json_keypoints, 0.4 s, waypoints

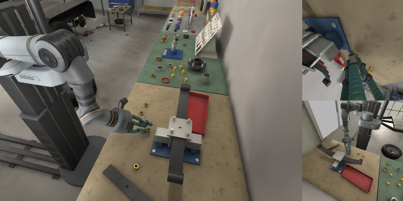R 522 -65 43, 60 45 -66, -53 -40 -75, 26. Base. Camera 633 -539 669, -14 72 -68, 98 21 2
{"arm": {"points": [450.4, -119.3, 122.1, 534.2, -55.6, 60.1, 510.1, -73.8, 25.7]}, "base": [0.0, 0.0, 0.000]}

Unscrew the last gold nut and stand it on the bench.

{"arm": {"points": [475.0, -151.7, 148.6, 519.4, -90.9, 53.2, 499.6, -117.7, 34.5]}, "base": [0.1, 0.0, 0.000]}
